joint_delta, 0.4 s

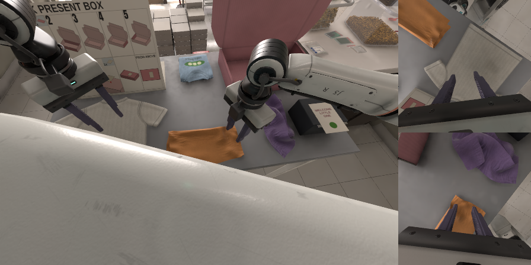R joints 79 22 -86 108 -100 93 -51, 382 -41 839, 0 0 -100, -69 -72 0, 44. L joints 129 88 -121 138 -84 94 -67, 285 334 912, 0 0 -100, -89 45 0, 56. Torso joints 315. Base. Head 15 62. Camera 132 17 1265, 45 12 -88, 26 -97 0

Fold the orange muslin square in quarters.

R509505494513507496353500 B500500500
